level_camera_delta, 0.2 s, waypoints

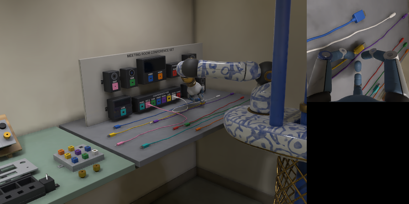R 271 495 1820, 41 81 41, 91 -30 -30, 19, tips 0 -17 132, 15 9 132, -15 9 132. Base. Camera 526, -1 26 97, 100 5 0

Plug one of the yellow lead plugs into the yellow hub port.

R503504504500502500501t500499500i500500500m500500500 B500500500
